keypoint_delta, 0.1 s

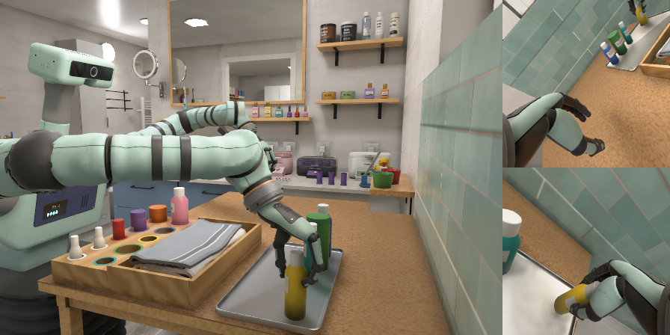R 70 235 502, 0 100 0, 83 0 -56, 27, tips 12 17 105, 18 57 106, 4 57 105. L 28 153 1052, 1 100 1, -87 0 49, 42, tips 13 -12 105, 18 -66 106, 4 -67 105. Base. Camera 307, 0 14 99, 100 0 0

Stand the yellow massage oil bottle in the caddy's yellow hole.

R498491500513499492488499508t501516496i499489497m500495498 L500500500t500501500i500501500m500500500 B500500500
